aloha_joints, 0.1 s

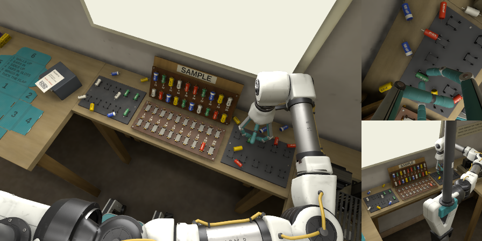R joints 92 76 -80 89 -97 96 21, 521 -493 42, -2 -10 -100, -99 16 0, 46, tips 0 53 154, 15 8 200, -15 9 200. Torso joints 247. Base. Camera 95 -334 873, 45 13 -88, 24 -97 -2
[1.601, 1.328, -1.399, 1.546, -1.695, 1.677, 0.367, 0.26, 0.000, 0.053, 0.154, 0.015, 0.008, 0.200, -0.015, 0.009, 0.200, 0.247, 0.000, 0.000, 0.000]

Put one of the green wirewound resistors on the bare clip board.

[1.594, 1.322, -1.402, 1.553, -1.696, 1.668, 0.381, 0.26, 0.000, 0.053, 0.154, 0.015, 0.008, 0.199, -0.015, 0.009, 0.200, 0.247, 0.000, 0.000, 0.000]
